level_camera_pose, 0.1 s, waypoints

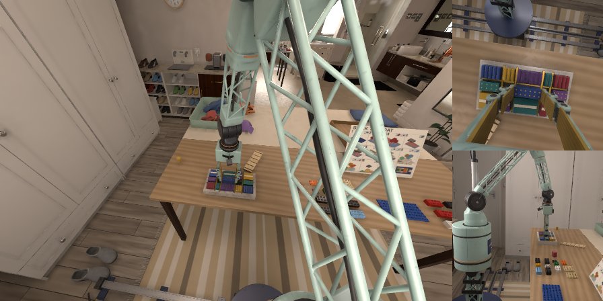R 14 700 541, 0 100 0, -99 0 13, 75. Base. Camera 783, 0 67 74, 100 0 0
R503675385500600500401500513075 B500500500

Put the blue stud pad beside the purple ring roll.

R503680385500600500401500514065 B500501500
